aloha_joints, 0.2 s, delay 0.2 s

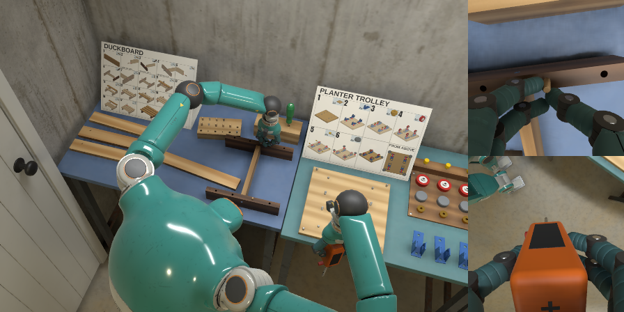R joints 132 101 -92 128 126 -100 82, 267 -301 369, -2 0 -100, 89 -46 -2, 35, tips 0 -25 144, 12 27 146, -12 28 146. L joints 96 46 -102 70 -78 66 -29, 572 212 87, 6 6 -100, 35 -94 -3, 0, tips 0 8 145, 12 -10 147, -12 -4 145. Torso joints 488. Base. Camera -256 -487 1483, 40 43 -81, 73 -69 -1
[1.673, 0.796, -1.782, 1.220, -1.357, 1.160, -0.498, 0.00, 0.000, 0.008, 0.145, 0.012, -0.010, 0.147, -0.012, -0.004, 0.145, 2.295, 1.758, -1.611, 2.241, 2.204, -1.742, 1.434, 0.28, 0.000, -0.025, 0.144, 0.012, 0.027, 0.146, -0.012, 0.028, 0.146, 0.488, 0.000, 0.000, 0.000]

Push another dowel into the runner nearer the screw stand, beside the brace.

[1.697, 0.811, -1.773, 1.235, -1.347, 1.186, -0.499, 0.08, 0.000, 0.014, 0.145, 0.012, -0.016, 0.147, -0.012, -0.013, 0.146, 2.297, 1.757, -1.609, 2.240, 2.206, -1.744, 1.435, 0.16, 0.000, 0.009, 0.127, 0.012, -0.003, 0.134, -0.012, -0.004, 0.134, 0.488, 0.000, 0.000, 0.000]
